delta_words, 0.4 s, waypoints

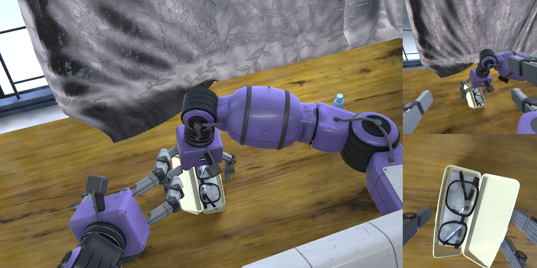R -79 1130 777, -8 100 -2, -98 -8 -19, 126. L -164 803 565, 13 38 92, 94 -33 0, 128. Camera 1154, -5 78 63, 100 6 0

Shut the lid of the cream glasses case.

R right 9 up 17 away 2 tipnear 2 tipleft 11 close 34 L right 0
